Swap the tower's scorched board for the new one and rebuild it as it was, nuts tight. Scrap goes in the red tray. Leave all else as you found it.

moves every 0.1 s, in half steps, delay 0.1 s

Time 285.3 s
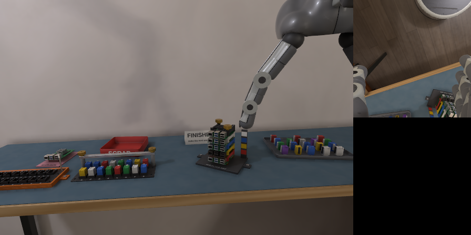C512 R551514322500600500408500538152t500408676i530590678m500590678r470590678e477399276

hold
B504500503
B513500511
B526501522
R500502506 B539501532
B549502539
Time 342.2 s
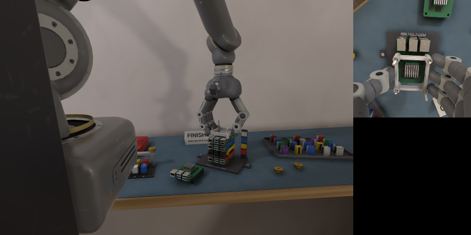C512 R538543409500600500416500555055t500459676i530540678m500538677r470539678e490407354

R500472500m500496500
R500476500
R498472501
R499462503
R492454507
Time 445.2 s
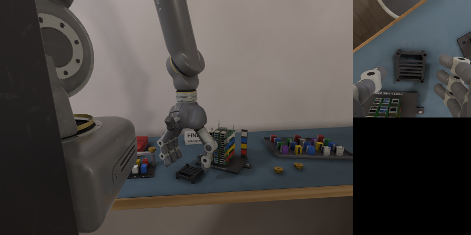C512 R507560386500600500417500555087t500443676i530554678m500554678r470554678e480402353

R502518499t500505500i500495500m500495500r500495500
R503528501t500505500r500495500
R503532501t500505500i500495500m500495500r500495500
R501526502t500505500i500495500m500495500r500495500
R500516500t500505500i500495500m500495500r500495500
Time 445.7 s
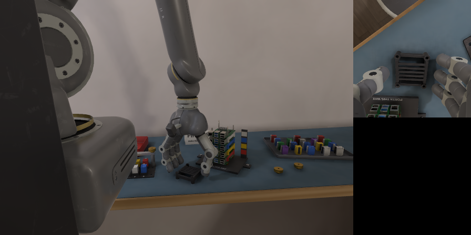C512 R508566386500600500417500556078t500448676i530549678m500550678r470549678e484406357

R499508498t500505500i500495500m500495500r500495500
Rt500505500i500495500m500495500r500495500
Rt500505500i500495500m500495500r500495500
Rt500505500i500495500m500495500r500495500
Rt500505500i500495500m500495500r500495500
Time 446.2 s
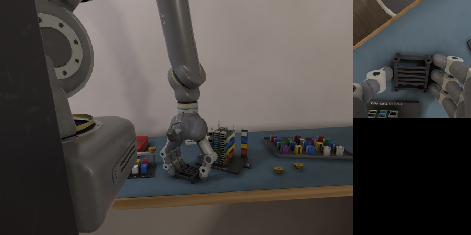C512 R508568386500600500417500555065t500454676i530542678m500543678r470542678e486407359

Rt500505500i500495500m500495500r500495500
Rt500501500i500495500m500495500r500495500
Ri500500499m500495500r500500499
R500492500i500501500m500495500
R500480500i500501500m500499500r500501500
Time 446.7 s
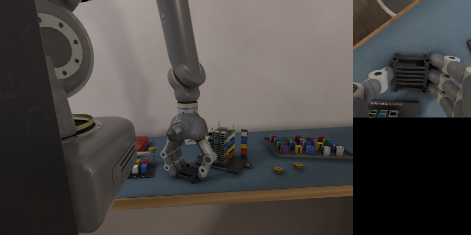C512 R508568386500600500417500556056t500456676i530538678m500536678r470539678e486407359

R500462500t500504499i500497500m500498499r500497500
R501446502t500508499i500495500m500496499r500495500e461472466
R503424503t500511498i500493499m500494498r500493499
R507406506r500495499
R518396512t500511498m500494499r500495499
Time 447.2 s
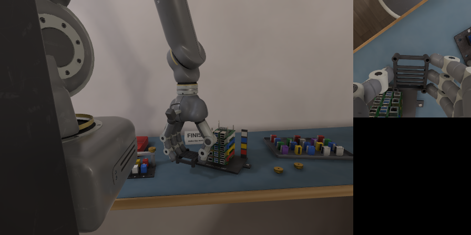C512 R508553387500600500417500555055t500458676i530537678m500536678r470538678e477400349

R527392520
R541398529
R556410540
R572434553
R584464562
